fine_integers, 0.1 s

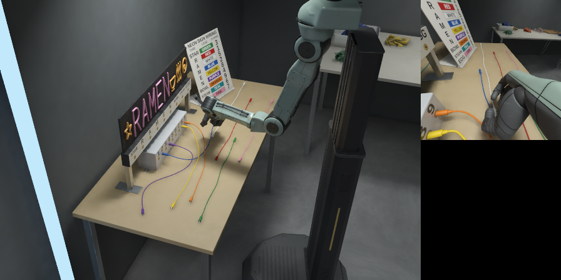R 509 -344 931, 41 -22 -89, -67 -73 -13, 12, tips 22 34 128, 23 78 131, 8 53 89, -14 48 80. Base. Camera 323 1687 2305, 7 -81 -59, -100 -9 0
50891,-34430,93054,27799,-11411,7292,1197,2210,3443,12831,2342,7836,13061,833,5263,8944,-1374,4822,7978,0,0,0

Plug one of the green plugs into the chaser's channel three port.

48173,-33204,92546,26459,-12961,7029,1211,2212,3422,12834,2342,7841,13057,833,5265,8955,-1375,4813,7917,-2,0,0
